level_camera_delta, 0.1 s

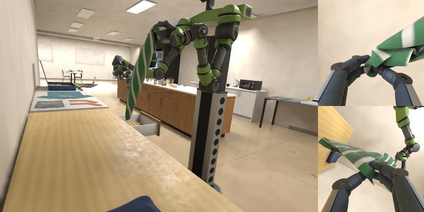R -210 51 1190, 65 11 -75, 51 -79 33, 0, tips 0 -3 142, 12 5 144, -12 5 144. L -29 -188 912, -94 -21 -25, -17 97 -19, 0, tips 0 6 141, 12 -9 145, -12 -9 144. Base. Camera 1309, 2 21 98, 100 -7 0

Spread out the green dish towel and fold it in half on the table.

R503473506509503521500t500518489i500486493m500484492 L511535476520504503500t500482490i500517493m500516492 B500500500
